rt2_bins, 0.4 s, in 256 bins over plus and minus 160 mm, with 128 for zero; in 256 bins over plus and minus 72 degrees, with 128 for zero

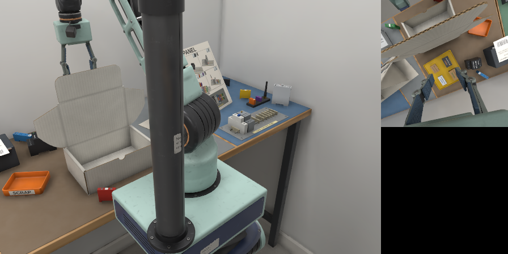R 553 16 254, -1 0 -100, 16 99 -1, 66. Base. Camera -419 376 617, 67 -56 -49, -65 -76 0

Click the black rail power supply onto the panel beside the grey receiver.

0 161 190 75 128 128 128 134 128 128 128
